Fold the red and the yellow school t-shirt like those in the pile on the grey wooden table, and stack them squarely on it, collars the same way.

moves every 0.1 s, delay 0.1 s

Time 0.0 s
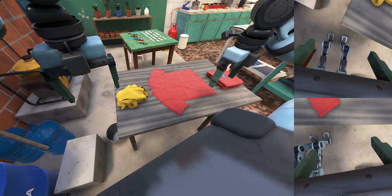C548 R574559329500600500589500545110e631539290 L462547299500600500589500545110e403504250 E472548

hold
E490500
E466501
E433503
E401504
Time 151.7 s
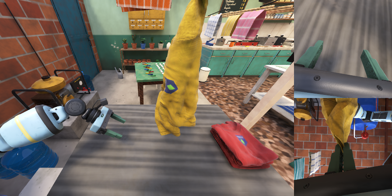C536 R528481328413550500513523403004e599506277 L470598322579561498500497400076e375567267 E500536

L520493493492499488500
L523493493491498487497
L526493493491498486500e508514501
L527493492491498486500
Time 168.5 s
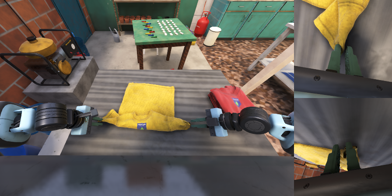C554 R556616298441577525503532405021e642546236 L440616298526592530500531405021e358547249 E500554

R500497500500500500518 L500497500500500500518
R501497500 L499497500
R503497500500500500504 L497497500500500500504
R506493500 L493493500
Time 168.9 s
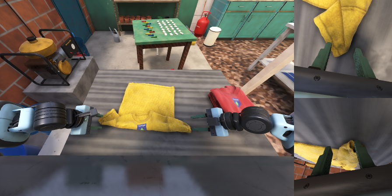C554 R556615298441577525503532405050e642545235 L439615298526592530500531405050e357547249 E500554

R509488500 L490487500
R510480500 L490480500
R509474501499500499500 L492474500499500500500
R505469502496501495500 L495469502496500500500
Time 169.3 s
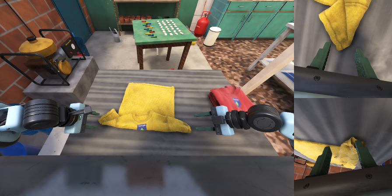C554 R560608298442577525503532405050e643542230 L436608298526592530500531405050e355543244 E500554

R501468502493503490500 L498467503492500500500
R499472504491503488500e496494523 L501470504491500500500
R499477505491502490500 L503476504491500500500
R499486503494501494500 L502487503494500500500
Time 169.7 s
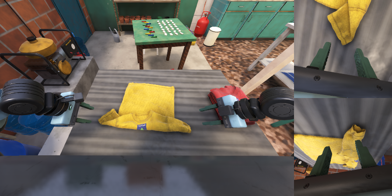C554 R561595299453587518502522402050e642539237 L435595299526595520500521402050e356540248 E500554

L501495501
hold
hold
R499501501501497499500 L501501500
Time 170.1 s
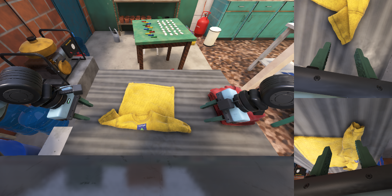C554 R560593299456589515502518402050e641539239 L435593300526595516500517401050e357539249 E500554

R498501501501495497500 L502501501499500501500
R497501501501492495500 L504501501498499503500
R495500502501488494500 L505501501498498504500
R494501502501486492500 L506501501497498504500e507496516
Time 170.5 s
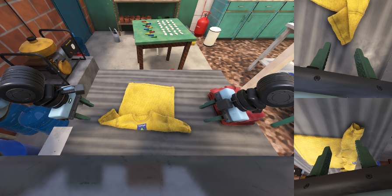C554 R560593300460591513513519403050e640539244 L437593300523596515501515401050e358539253 E500554

R494501502501485491500 L506501501497498504500
R494501502501484491500 L506501502497498505500
R494501502501484491497 L506502502497498505497
R494501502501484491500 L507502502497498504500
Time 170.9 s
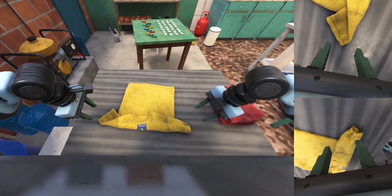C554 R557594301470595506537517409049e636540254 L439594301516598511503511401049e362539260 E500554

R494501503501484491500 L507502501496498504500
R494501502501484491500 L506502501496498505500
R494501502501484491500 L506501501497499505500
R495501502501484491500 L507502501497499505500
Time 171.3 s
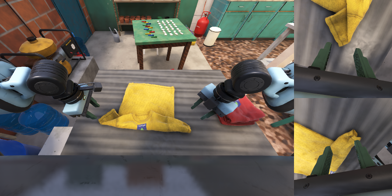C554 R554594302482598501559512420047e630539264 L442595301509599506505506400047e367539267 E500554

R494501503502484491500 L507502501497498505500
R494501503502484491500e485494520 L506502502497498504500
R493501502501484491500 L506502502497498504500
R493501502501484494500 L507502501498498503500
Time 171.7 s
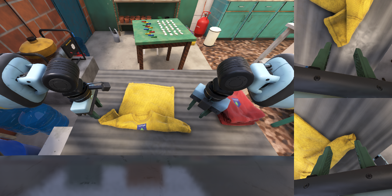C554 R551594303495600500578504437047e624537273 L445595302502600502507502400047e372539274 E500554

R492501503501483497500 L508502502499498502497
R492501502500482499500 L507502502500497500497
R491502502500482500497 L507503502500497500500
R490502502500482500500 L507503502500498500500
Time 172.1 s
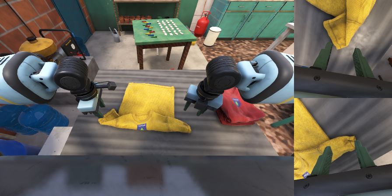C554 R548595304500600500591500459046e620538277 L448596303500600500511500401044e375539277 E500554

R490503502500482500500 L508503502500498500500
R490503502500482500500 L508503503500498500500
R490504502500482500500e491498508 L508503503500498500500
R490504502500482500500 L508503502500498500500
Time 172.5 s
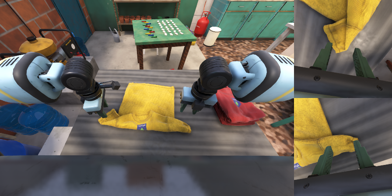C554 R543596305500600500599500485044e616538280 L451598304500600500514500401044e378540280 E500554

R490504502500482500500 L507504502500497500500
R490504502500481500500 L507504502
R490504502500482500500 L507504502500498500500e505498505
R490504502500482500500 L507504502500497500500
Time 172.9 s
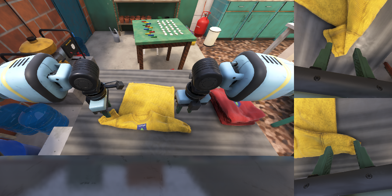C554 R539598305500600500599500513044e612539284 L454599304500600500517500401044e381540282 E500554

R489505501500482500500 L508504502500497500500
R489505501501482501500 L508504502500498499500
R490505502501481501497 L507505502500497499497
R490505502500482500500 L507505502500497500500
